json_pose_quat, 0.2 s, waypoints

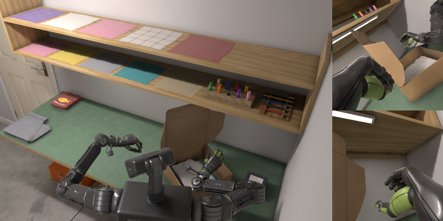R 531 -255 239, 97 -11 -21, 9 -66 75, 41, tips 22 22 125, 21 79 125, 4 76 126, -13 75 122, -27 76 109. L 454 162 283, 20 -47 -86, -35 79 -51, 0, tips 14 -42 123, 22 -51 125, 4 -51 125, -13 -51 122, -28 -53 110. Base. Camera -681 -119 1384, 81 9 -58, 11 -99 0
{"right": {"position": [0.531, -0.255, 0.239], "rotation": [0.296, 0.722, 0.290, 0.553], "gripper": 0.041, "thumb": [0.022, 0.022, 0.125], "index": [0.021, 0.079, 0.125], "middle": [0.004, 0.076, 0.126], "ring": [-0.013, 0.075, 0.122], "little": [-0.027, 0.076, 0.109]}, "left": {"position": [0.454, 0.162, 0.283], "rotation": [0.051, -0.199, 0.944, -0.258], "gripper": 0.000, "thumb": [0.014, -0.042, 0.123], "index": [0.022, -0.051, 0.125], "middle": [0.004, -0.051, 0.125], "ring": [-0.013, -0.051, 0.122], "little": [-0.028, -0.053, 0.110]}, "base": [0.000, 0.000, 0.000]}

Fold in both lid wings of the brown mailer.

{"right": {"gripper": 0.043, "thumb": [0.071, 0.077, 0.095], "index": [0.026, 0.137, 0.103], "middle": [0.004, 0.133, 0.119], "ring": [-0.016, 0.123, 0.115], "little": [-0.034, 0.099, 0.104]}, "left": {"thumb": [0.014, -0.045, 0.123], "index": [0.021, -0.049, 0.124], "ring": [-0.013, -0.052, 0.122], "little": [-0.028, -0.054, 0.110]}}
